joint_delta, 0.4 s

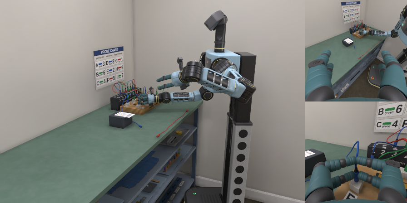R joints -9 15 -4 99 -21 -3 125, 580 -255 105, 100 8 -5, 8 -100 0, 0, tips 18 -5 108, 19 6 108, -19 10 107, -19 -10 107. L joints 139 106 -112 82 -37 103 -160, 359 462 392, 31 -86 -40, -94 -34 -1, 112, tips 19 66 131, 19 -66 131, -19 -66 131, -19 66 131. Torso joints 773. Base. Camera 442 1759 685, 1 -96 -28, -100 -1 0

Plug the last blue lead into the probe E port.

R503493503484498511497500t500509493i500485487m500486488r500514488 L500497499499501498501500t500500500 B500500500
